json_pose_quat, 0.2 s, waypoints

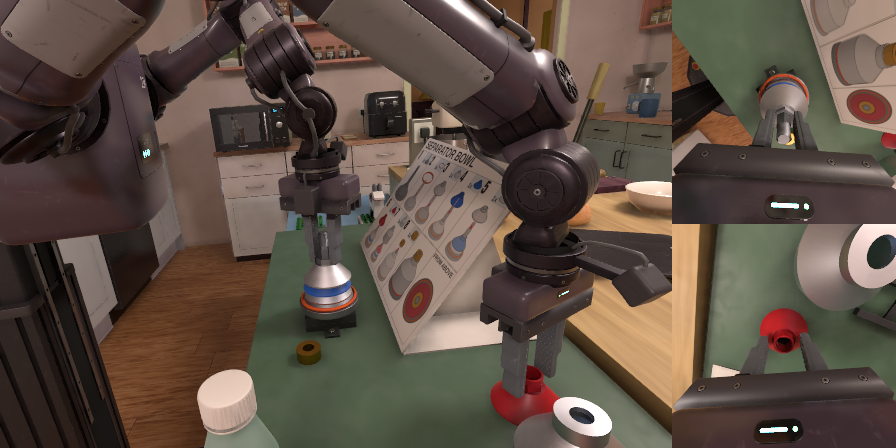R 549 -381 882, 0 0 -100, -96 -29 0, 42. L 380 -134 949, 0 0 -100, 77 -64 0, 24. Base. Camera 291 -671 1179, 19 93 -32, 97 -22 -7
{"right": {"position": [0.549, -0.381, 0.882], "rotation": [0.002, -0.802, 0.598, 0.000], "gripper": 0.042}, "left": {"position": [0.380, -0.134, 0.949], "rotation": [0.000, 0.905, 0.425, 0.001], "gripper": 0.024}, "base": [0.000, 0.000, 0.000]}

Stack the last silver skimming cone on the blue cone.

{"right": {"position": [0.550, -0.381, 0.882], "rotation": [0.001, -0.802, 0.597, 0.001], "gripper": 0.022}, "left": {"position": [0.380, -0.135, 0.950], "rotation": [-0.002, 0.905, 0.425, -0.002], "gripper": 0.040}, "base": [0.000, 0.001, 0.000]}
